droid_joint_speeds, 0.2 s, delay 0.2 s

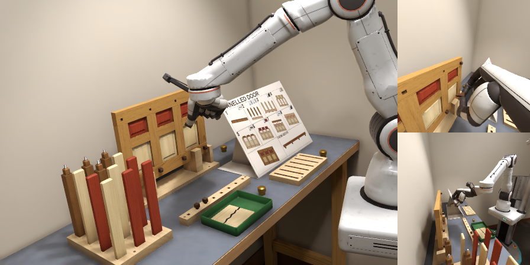R joints -12 13 110 -91 76 132, 676 -92 244, 54 -26 -80, -10 -96 25, 0, tips 24 52 154, 26 81 157, 9 64 89, -14 61 79, -31 60 72. Torso joints 471. Base. Camera 99 1050 610, 42 -85 -30, -91 -41 -11

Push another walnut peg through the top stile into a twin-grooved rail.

[0.12, 0.17, -0.35, 0.08, -0.01, 0.45, 1.00, 0.000, 0.000, 0.000, 0.000, 0.000, 0.000, 0.000, 0.000, 0.000, 0.000, 0.000, 0.000, 0.000, 0.000, 0.000, 0.000, 0.000, 0.000, 0.00]
